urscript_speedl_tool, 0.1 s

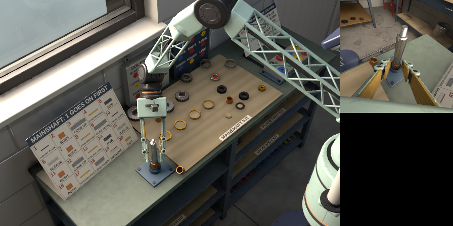R -92 1449 1092, 3 72 -69, -100 -1 -5, 43. Camera 1531, -1 74 68, 100 2 0

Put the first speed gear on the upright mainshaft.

speedl(in_tool([0.061, 0.000, -0.067, 0.00, 0.00, 0.00]), a=5)
rq_move(135)
